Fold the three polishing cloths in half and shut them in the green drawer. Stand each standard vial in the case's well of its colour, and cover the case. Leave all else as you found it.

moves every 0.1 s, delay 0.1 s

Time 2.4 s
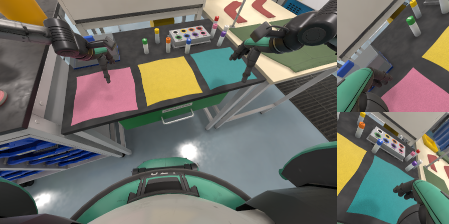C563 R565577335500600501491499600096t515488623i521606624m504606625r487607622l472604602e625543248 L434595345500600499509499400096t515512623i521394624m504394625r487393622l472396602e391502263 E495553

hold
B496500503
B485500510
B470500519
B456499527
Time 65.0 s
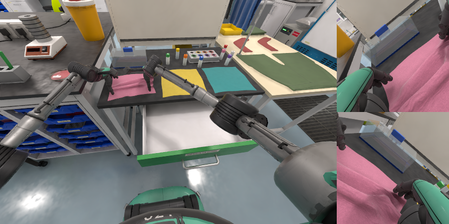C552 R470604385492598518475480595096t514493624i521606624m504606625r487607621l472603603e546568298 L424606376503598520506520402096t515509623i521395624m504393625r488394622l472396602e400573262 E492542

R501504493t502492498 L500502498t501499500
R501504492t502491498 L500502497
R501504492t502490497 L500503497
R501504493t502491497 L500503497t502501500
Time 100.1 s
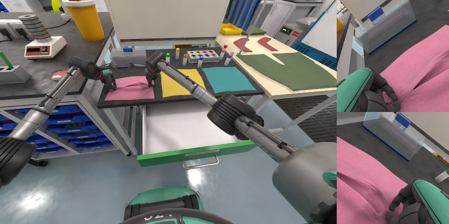C552 R473607381491600499478499597000t517543621i516560624m506544563r490543556l478542551e544567298 L425608373509600501513500401000t516460622i517445623m506455562r490457556l478458550e404572266 E492542

R501505498 Li503515494
R501504499t501511496i503483494 Lt502485494i503516493
Rt500512495i502482493 L499504500
R500504500 L500503500t501485494
Rt500513495
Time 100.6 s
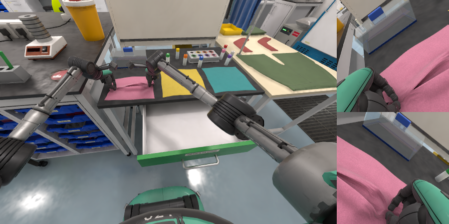C552 R473607381491600499477499597000t517543621i516559624m506545563r490543556l478542551e544567298 L425608373509600501513500401000t516460622i517445623m506455562r490457556l478458550e404572266 E492542

R501504500
Li503517493
Ri503482493
Rt501513495
R501503500 L500502500t501484494
R501501500i503481493 L500500500
R501498500t501514494 L500496500
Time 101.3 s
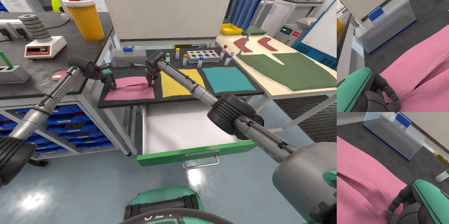C552 R473606381492600498477500597000t516543621i516559624m506544563r490543556l478542551e544567298 L425608372509600501513499401000t516460622i517446624m506455562r490457556l478458550e404572266 E492542

R501494500 L500493500t501483493i503517492
R501491500t501515494i504481492 L500491500i503518492
R500490500 L500490500
R500490500 L500489500t501483493
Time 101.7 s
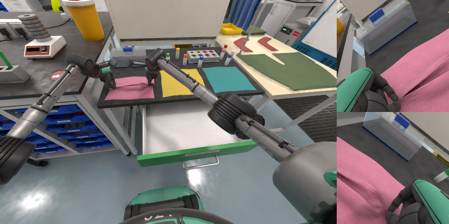C552 R474603381492600498478500597000t518543622i521557625m506545563r490543556l478542551e544566298 L425605372509600500513499401000t517460623i521446624m506455562r490457556l478458550e404571266 E492542

R500490500t500515494 L500490500
R500491500 L500491500
R500493500t501515494 L500493500
R500495500 L500495500
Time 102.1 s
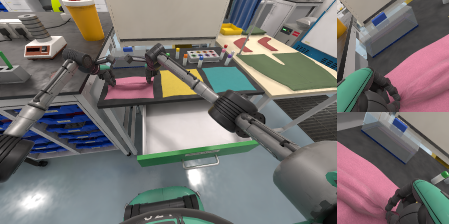C552 R473600381492600498478500597000t516544622i523556625m506545563r490543556l478542551e544565299 L425601372509600500513499401000t515458622i522448624m506455563r490457556l478458550e404570267 E492542

hold
hold
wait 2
R500496499 L500496499i498515493
R500492499t501513495i496485493 L500492499t502486495i497513494
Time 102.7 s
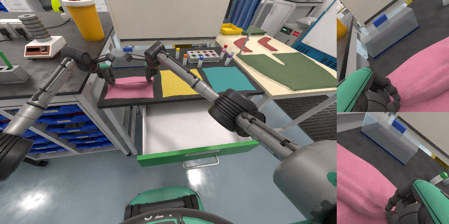C552 R473599381492600498478500597000t516544622i523556625m506545563r490543556l478542551e544564299 L425601372509600500513499401000t515458622i522448624m506455563r490457556l478458550e404569267 E492542

R501486499500501500500t501512495i496486494 L499486499t502488495
R501483499499501500500t501511496 L499483499499501500500t504488496i501513495
R501482498499501500500 L499481499i502513495
R501482497t504510496i501486494 L500481499t505488496i502512495
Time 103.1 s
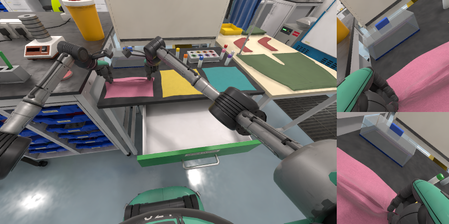C552 R473593380492600497479501598000t513544622i518557625m506545563r490543556l478542551e544562300 L425595372509600500512499401000t511459622i517447624m506455562r490457556l478458550e403567268 E492542

R502482496 L500482498i502512495
R502481496499501500500i501486495 L499481497
R501482496 L499482497500501500500
R501483496t505510497 L499482497t505488496
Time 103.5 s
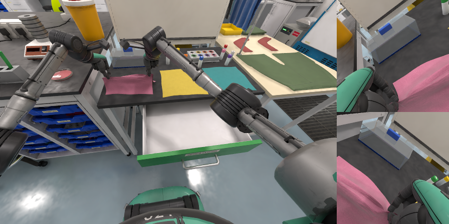C552 R474586379491600497480502598000t512543622i516557625m506545563r490543556l478542551e544560301 L425587371509600499512498401000t511459623i517447624m506455563r490457556l478458550e402565269 E492542

R502483495499501499500 L500483496499501500500
R502483494 L500484495498501500500
R501484492498500500500 L500484494498501500500
R502485491498500500500t505511496 L500484492498501500500
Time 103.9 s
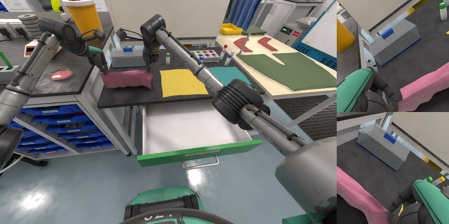C552 R474578376492600495481503598000t512543623i516556625m506545563r490543556l478542551e545558301 L425579369509600497510497401000t511459623i517447624m506455563r490457556l478458550e402562270 E492542

R502484490498501500500 L501484490
R502484489 L501485489498501500500
R502485488498500499500e505494502 L501485488498501500500
R502487488498500499500 L502486488498501500500
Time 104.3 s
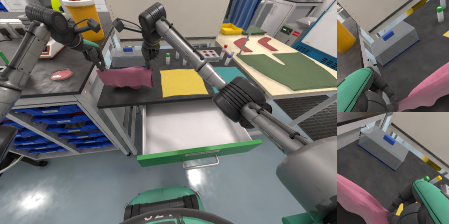C552 R475572371492599493481505598000t512543623i516556625m506545563r490543556l478542551e546556302 L425573365509599495509494401000t511459623i517447624m506455563r490457556l478458550e401560270 E492542

R502489490 L502489489499501500500
R502492492499501500500 L501492492499501500500
R502496495 L500495495
R501498498
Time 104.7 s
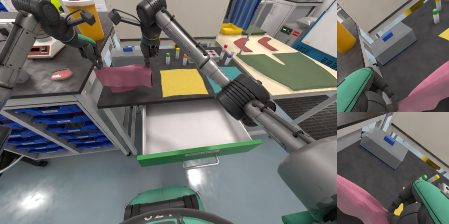C552 R476568368492599492482507598000t512543623i516556625m506545563r490543556l478542551e547555303 L426570361509599494508493401000t511459623i517447624m506455563r490457556l478458550e399560269 E492542

hold
hold
hold
R500500500
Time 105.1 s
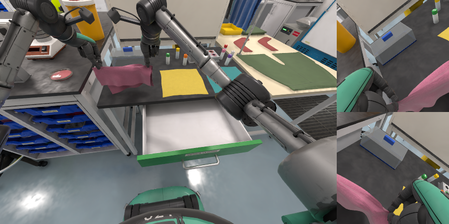C552 R476568368492599492482507598000t512543623i516556625m506545563r490543556l478542551e547555302 L426569361509599494508493401000t511459623i517447624m506455563r490457556l478458550e399560269 E492542

hold
hold
hold
hold
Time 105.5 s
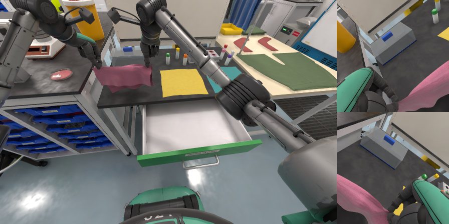C552 R476568368492599491482507598000t512543623i516556625m506545563r490543556l478542551e547555302 L426569361509599494508493401000t511459623i517447624m506455563r490457556l478458550e399559269 E492542

hold
hold
hold
hold
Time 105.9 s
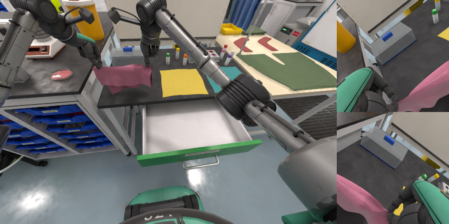C552 R476568368492599491482507598000t512543623i516556625m506545563r490543556l478542551e547555302 L426569361509599494508493401000t511459623i517447624m506455563r490457556l478458550e399559269 E492542

hold
hold
hold
hold
R503500495 L502499495
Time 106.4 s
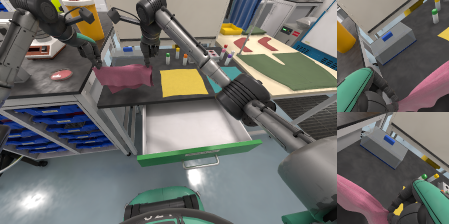C552 R476568368492599491482507598000t512543623i516556625m506545563r490543556l478542551e547555302 L426569361509599494508493401000t511459623i517447624m506455563r490457556l478458550e399559269 E492542

R505500490499500500500 L504498490499500499500
R508500483e514503500 L507497484e493501493
R510500479498499499500e520501500 L510496480498500500500
R512500477498499499500e521503499 L512497478498500500500
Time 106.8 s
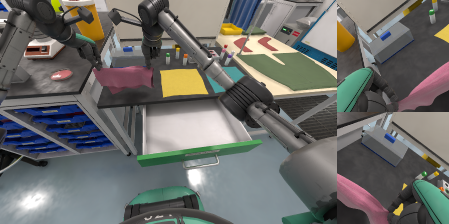C552 R479568361493599490482509598000t512543623i516556625m506545563r490543556l478542551e552557302 L429568354509599492508491401000t511459623i517447624m506455563r490457556l478458550e397560267 E492542

R513501477 L513498478
R513501477498500500500 L512498478498500499500
R514501478497500500500 L513497479
R514501480497500499500 L514498480498500499500
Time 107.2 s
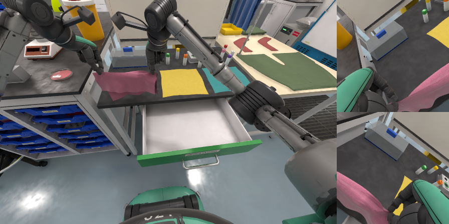C552 R484569353493599488482510598000t512543623i516556625m506545563r490543556l478542551e559560301 L434568346510599490508489401000t511459623i517447624m506455563r490457556l478458550e395562264 E492542

R515502482497499499500 L515498482498500500500
R516501484 L515499483497500500500
R516501485498500500500 L517500485
R517502487498500500500 L518500487498501499500
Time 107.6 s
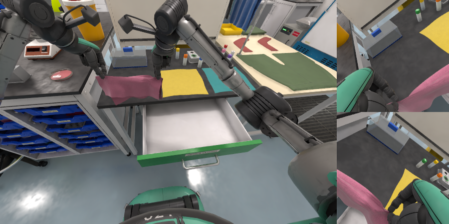C552 R491570345493599485482513597000t512543623i516556625m506545563r490543556l478542551e565563299 L441567339511599488508487401000t511459623i517447624m506455563r490457556l478458550e396563264 E492542

R519502489498500499500 L518500488498501499500
R520503490498500499500e522498496 L520501489498500500500
R521503490498500499500e527494495 L521502490498500500500e502496505
R523504491498500500500e526496493 L523502491498500500500e500491505
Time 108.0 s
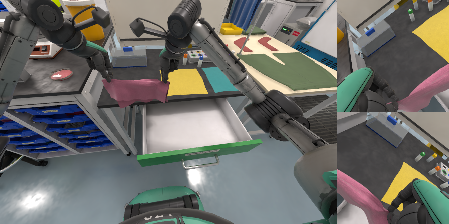C552 R498571341494598483482515597000t512543623i516556625m506545563r490543556l478542551e574563297 L448567335511598485508485402000t511459623i517447624m506455563r490457556l478458550e397563265 E492542

R524504491498500500500 L523501491498500499500e502493506
R525506492498500500500 L525502491498500499500e504494507
R525506492498500499500 L525504492e505493507
R526506493498499499500 L526504492498500500500e507494508
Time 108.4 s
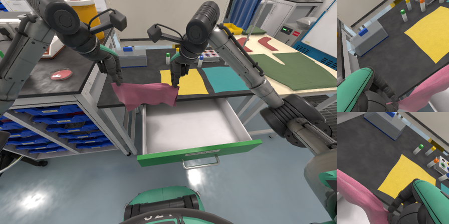C552 R509573337494598481482518597000t512543623i516556625m506545563r490543556l478542551e584564293 L460569331512598483508482402000t511458623i517447624m506455563r490457556l478458550e398561268 E492542

R526507492498499500500 L526505492e507494509
R526508493498500500500 L526505492498501500500e507493509
R526508493498500500500 L526505493e509495509
R525508493498500499500 L526506493498500499500e512499509
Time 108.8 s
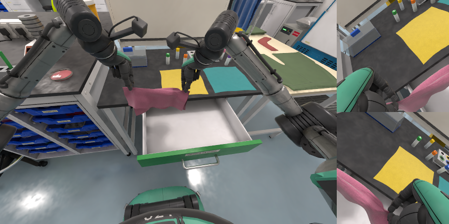C552 R520577334494597478481520596000t512543623i516556625m506545563r490543556l478542551e593565287 L470571328511597481507480402000t511459623i517447624m506455563r490457556l478458550e402558272 E492542

R525509493498500499500 L526507493e511497509
R524509493498500500500 L524507493498500500500e508493509
R523510493498500500500 L523507492e509495509
R522510492 L522507492498500500500e511500508
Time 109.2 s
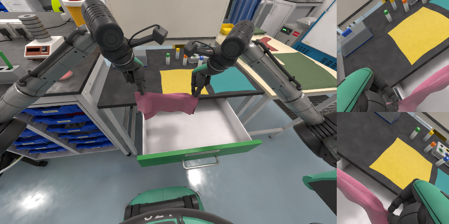C552 R530581331495597476482523596000t512543623i516556625m506545563r490543556l478542551e602565279 L480574325511597478508477403000t511459623i517447624m506455563r490457556l478458550e406556275 E492542

R520509493499500499500 L522507492
R519510492498500499500 L520507492498500499500
R517511491498500500500 L518508491e508499504
R515511490498500500500 L516509491e504494504
